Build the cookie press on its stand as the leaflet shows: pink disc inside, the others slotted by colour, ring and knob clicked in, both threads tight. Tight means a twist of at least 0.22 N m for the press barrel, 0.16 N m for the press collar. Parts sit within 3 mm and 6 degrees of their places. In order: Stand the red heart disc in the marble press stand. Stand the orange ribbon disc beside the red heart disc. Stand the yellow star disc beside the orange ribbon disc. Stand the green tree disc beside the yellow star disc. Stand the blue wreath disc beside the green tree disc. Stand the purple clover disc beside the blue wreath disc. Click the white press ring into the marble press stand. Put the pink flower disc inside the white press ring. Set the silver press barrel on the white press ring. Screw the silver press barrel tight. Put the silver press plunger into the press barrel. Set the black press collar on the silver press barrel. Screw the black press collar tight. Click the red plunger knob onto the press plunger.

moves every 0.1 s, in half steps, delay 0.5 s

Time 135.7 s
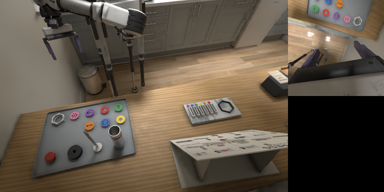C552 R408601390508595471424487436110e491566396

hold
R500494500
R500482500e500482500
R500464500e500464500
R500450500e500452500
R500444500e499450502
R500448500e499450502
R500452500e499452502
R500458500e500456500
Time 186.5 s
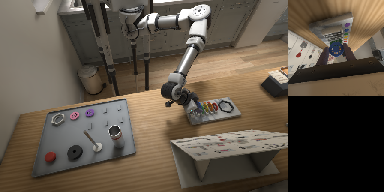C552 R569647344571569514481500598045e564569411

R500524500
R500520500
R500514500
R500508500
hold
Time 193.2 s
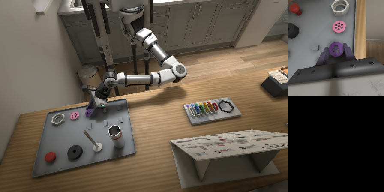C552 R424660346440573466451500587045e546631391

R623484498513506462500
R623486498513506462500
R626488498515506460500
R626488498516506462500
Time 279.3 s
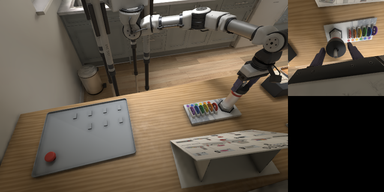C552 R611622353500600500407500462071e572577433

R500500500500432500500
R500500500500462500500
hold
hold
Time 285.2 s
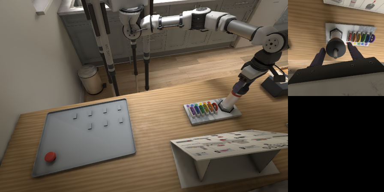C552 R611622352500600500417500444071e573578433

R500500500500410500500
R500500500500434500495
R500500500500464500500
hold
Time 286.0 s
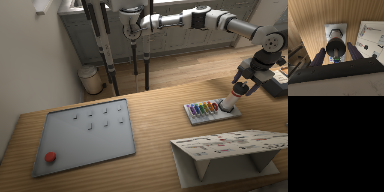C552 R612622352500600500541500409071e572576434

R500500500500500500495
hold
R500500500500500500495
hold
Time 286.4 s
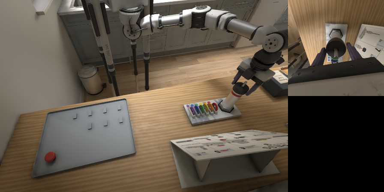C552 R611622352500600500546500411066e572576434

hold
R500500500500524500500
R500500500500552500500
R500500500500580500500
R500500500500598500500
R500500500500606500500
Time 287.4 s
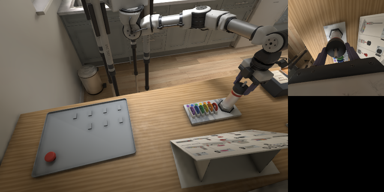C552 R611622353500600500515500401058e572576434

R500500500500608500500
R500500500500608500500
R500500500500610500500
R500500500500610500500
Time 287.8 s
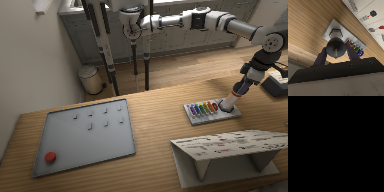C552 R611622353500600500442500419058e573577433

R500500500500610500500
R500500500500608500500
R500500500500606500500
R498500499500590500500
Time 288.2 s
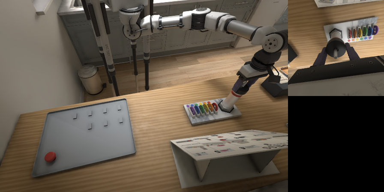C552 R612622353500600500402500483058e573578433

R498500499500574500500
R500500500500568500500
R500500500500570500500
R500500500500566500500
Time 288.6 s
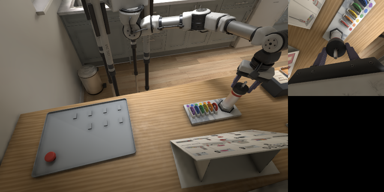C552 R612622353500600500418500557058e573579433

R500500500500562500500
R498500499500554500500
R498500499500546500500
R498500499500536500500
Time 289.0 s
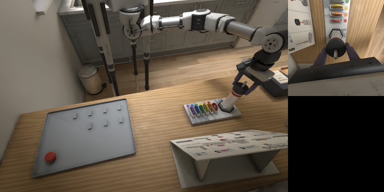C552 R612622353500600500462500593058e573579433

R500500500500526500500
R500500500500518500500
R500500500500512500500
R500500500500512500500
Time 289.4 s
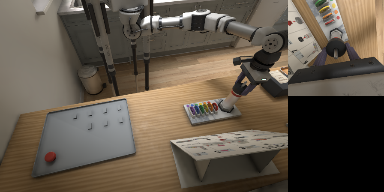C552 R612622353500600500503500600059e573580433

hold
R500500500500508500500
hold
hold
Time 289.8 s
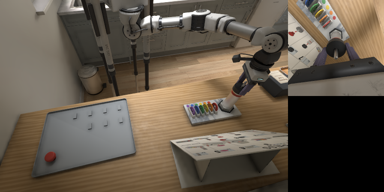C552 R611622353500600500522500598058e573580433

R500500500500504500518
hold
hold
hold
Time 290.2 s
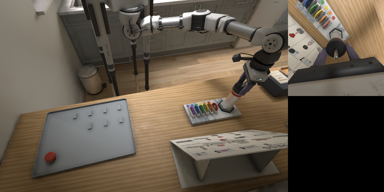C552 R612622353500600500525500597058e573580433

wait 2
R500496500
R498478499
R491460498
R456456490499494504500
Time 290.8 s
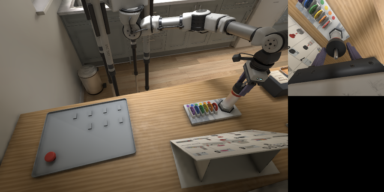C552 R612622352500600500527500596072e573580433

R420464480497488510500e496472507
R397482474497486513500e498480509
R387498474497486513497
R381510471497484513500
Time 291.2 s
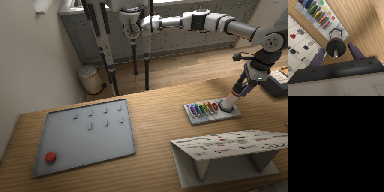C552 R612621352500600500527500596076e573579433

R382512470497484516500
R382514470497484516500
R382516470496484515500
R382516470496484515500
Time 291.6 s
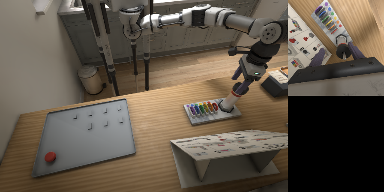C552 R598613349495600498521503598076e572574434

R382516470496484515496
R382518470496484515500
R385520470496484515500
R385518470496484515500
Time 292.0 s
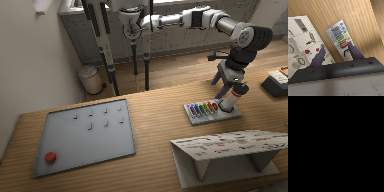C552 R574616343486599495510507599073e572576434

R383518468496484515500
R385520470496486515500
R385520470496486515496
R385520470497484513500
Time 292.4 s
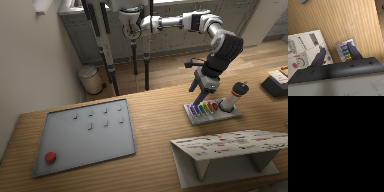C552 R549619337478597490498510599069e573580431

R386520468497484513495
R386522468496484515500
R386520468496484515500
R388520469496484515500
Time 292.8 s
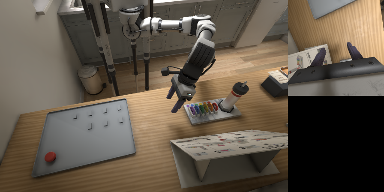C552 R526623330470594484485512598069e572583425

R388522469494486513497
R388522466494484513500
R388522466497484513500
R388522466497484513500
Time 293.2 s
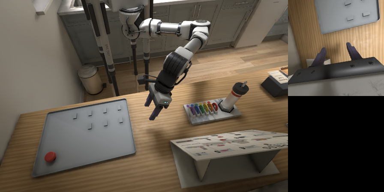C552 R502627324463590479473512596064e569585414

R389524468494484513500
R389524468494484513500
R389522468494484513500
R389524465496484515500
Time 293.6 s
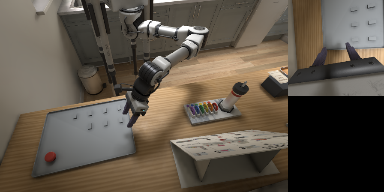C552 R478632317457586472462511592061e563587402

R390524463494484513500
R391526462495484512500
R390526463495484512500
R393528463494484513500
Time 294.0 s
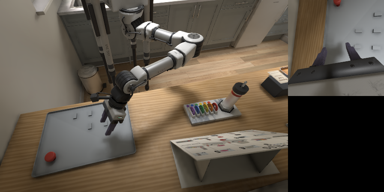C552 R455636311453581465451509586061e553589388

R394528462494484513500
R406530463495484512500
R419528466497486510500
R442522473496490507500
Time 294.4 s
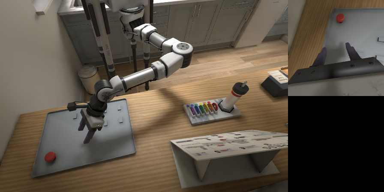C552 R432641304450575457441506580061e539593375

R463514479496494505500
R485508487497496503500
hold
R501500498
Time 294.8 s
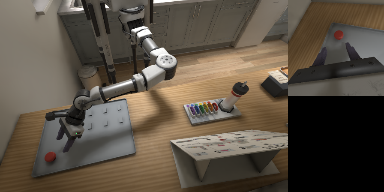C552 R410647297448570450432502573061e522601365

hold
R500502497
R492512491
R484524484
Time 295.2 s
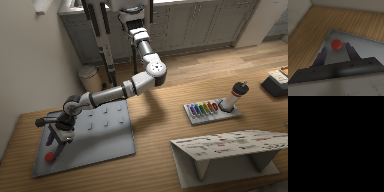C552 R401651293448567447428500570061e514606362

R475536477
R472540471500498500500
R476534475
R484522484500500500460
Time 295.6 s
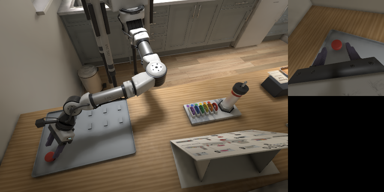C552 R401651293448566446428500570061e514606362

R494510492500500500460
R497502497500500500460
Re497492497
R500500500500502500460
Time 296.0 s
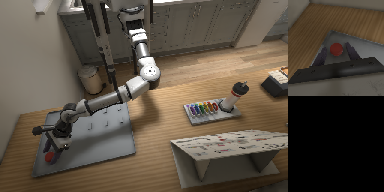C552 R395658288448567446428500569061e507609361

R500500500500502500460
hold
hold
hold
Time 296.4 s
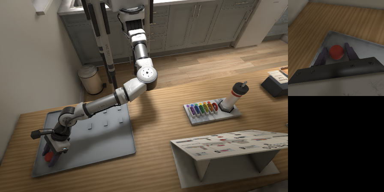C552 R394660286448567446428500569048e504611360

R504482501500498500500
R513462503500496500500
R542444512498488499500
R570444522500482500500
R592448527500476500500
R601454529500476500500e581478528
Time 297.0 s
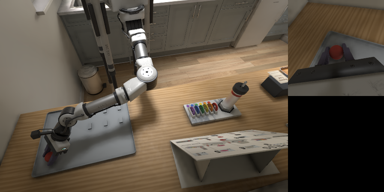C552 R394660286448567447428500570039e504610360

R604458532500476500500e580478532
R605462533500474500500e580480538
R607464534501474498500
R608464533501474498500
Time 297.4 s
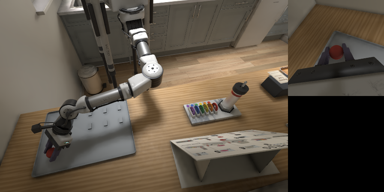C552 R402651288452567443423500564039e512606361

R608466533501476498500
R608468533500476500500
R608468533500474500500e569482557
R608468535500474500500e561478558
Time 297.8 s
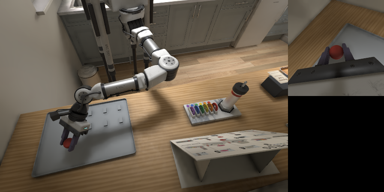C552 R423642295463566435413500550039e529602368

R608468535501474498500e560478563
R610470534503474500500e559482567
R610470534502474501500e556482570
R608472535500474500500
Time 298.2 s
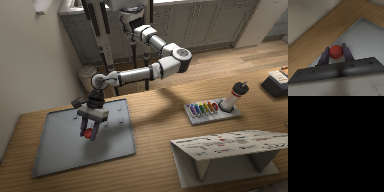C552 R445634302475566430406500534039e543599378

R608468535500476500500
R608470535501476498500
R610472537501474498500
R610472537500474500500
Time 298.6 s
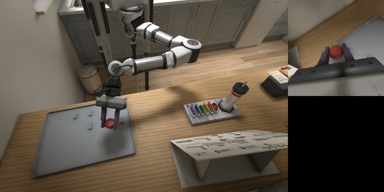C552 R467628309488567426401500516039e556595391

R610472534500474500500e532484586
R608474535500476500500
R608472535500476500500
R609474538500474500500
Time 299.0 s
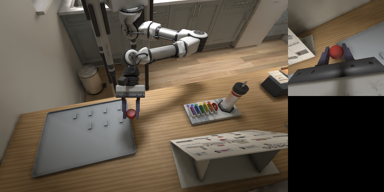C552 R489622316501567425400500499039e566593407

R610474537501474498500
R609474538501474498500
R609474538500476500500
R609476538500476500500
